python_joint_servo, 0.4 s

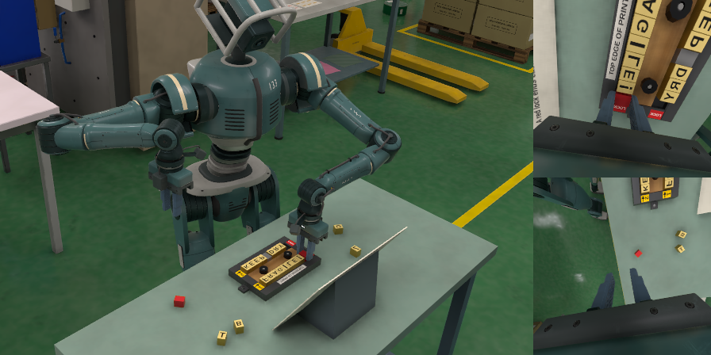R joints 73 88 -59 136 -80 100 120, 291 -328 261, 0 1 -100, 95 33 0, 28. L joints 66 24 -94 105 65 -82 8, 371 46 39, 0 0 -100, -96 -26 0, 25. Torso joints 488. Base. Camera 1511 -843 1163, -72 47 -52, 52 85 6
right.servo_j([1.271, 1.530, -1.036, 2.371, -1.405, 1.737, 2.093])
right.gripper.move(0.028)
left.servo_j([1.155, 0.424, -1.641, 1.825, 1.143, -1.435, 0.138])
left.gripper.move(0.025)
torso.move(0.488)
base.move(0.000, 0.000, 0.000)

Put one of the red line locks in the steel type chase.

right.servo_j([1.270, 1.527, -1.037, 2.368, -1.406, 1.738, 2.092])
left.servo_j([1.142, 0.420, -1.649, 1.809, 1.129, -1.422, 0.132])
left.gripper.move(0.016)
